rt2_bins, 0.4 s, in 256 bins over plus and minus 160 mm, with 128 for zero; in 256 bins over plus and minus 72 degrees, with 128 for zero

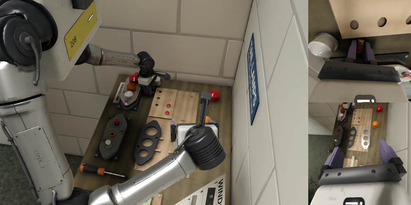R 407 -102 379, -21 80 -56, 97 25 -1, 94. L 164 422 11, 10 -3 -99, -25 -97 0, 19. Camera 423 -656 1010, -15 70 -70, 98 20 -1

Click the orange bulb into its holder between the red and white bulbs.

0 128 128 128 128 128 128 0 138 125 151 128 128 121 255
